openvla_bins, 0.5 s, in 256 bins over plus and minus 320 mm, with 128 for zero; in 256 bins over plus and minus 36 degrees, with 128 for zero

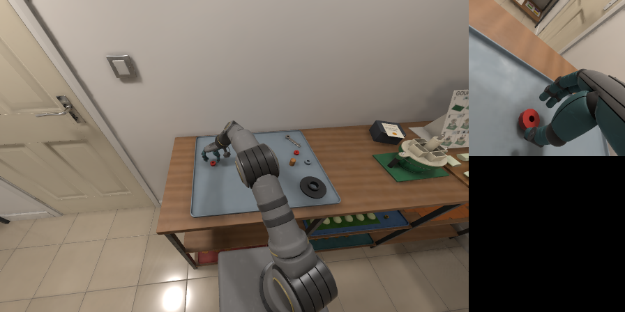R -108 19 829, 0 68 73, -97 -17 16, 40, tips 12 13 105, 20 66 105, 5 66 105. Base. Head -6 47. Camera 661, 0 -68 -73

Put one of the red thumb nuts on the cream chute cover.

128 132 132 128 128 130 87 128 131 128 128 125 128 128 125 128 128 128 128 128 128
